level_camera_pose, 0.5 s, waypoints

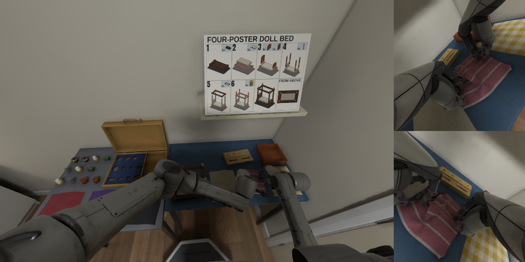R 384 759 351, -4 100 -1, -13 1 99, 0, tips 19 49 132, 25 61 135, 6 57 133, -11 47 60. L 261 768 331, 2 100 -2, -30 -1 -95, 15, tips 16 -34 134, 25 -65 135, 7 -67 135, -11 -43 72. Base. Head -4 45. Camera 784, 0 71 71, 100 0 0
R596690338496600499487501599000t500500500i500500500m500500500r500500500 L565692333502600498470499405015t500500500i500500500m500500500r500500500 B500500500 E500500

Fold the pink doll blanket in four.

R600690340497600498487502599000t501513494i498488496m500494497 L566693332501600499481499402018i501496501m500499501
